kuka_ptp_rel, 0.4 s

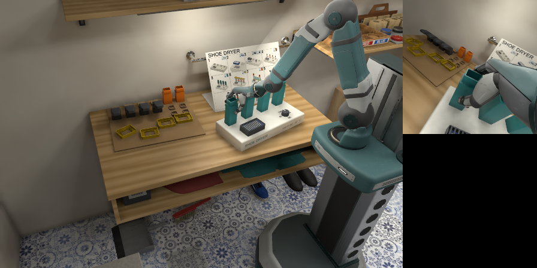R joints 60 18 137 -25 25, 324 -408 943, 34 -9 -93, 16 -97 16, 46, tips 15 17 124, 23 78 126, 7 78 126. Torso joints 628. Base. Camera 912 665 1751, -30 -73 -62, -93 37 1

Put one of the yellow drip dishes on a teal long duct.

PTP_REL {A1 -0.04, A2 -3.52, A3 -0.21, A4 3.71, A5 0.03}
GRIP(44.3)
SET_thumb({thumb_x -0.1, thumb_y 1.5, thumb_z -0.1})
SET_index({index_x 1.0, index_y -1.9, index_z 0.0})
SET_middle({middle_x -1.0, middle_y -1.8, middle_z 0.0})
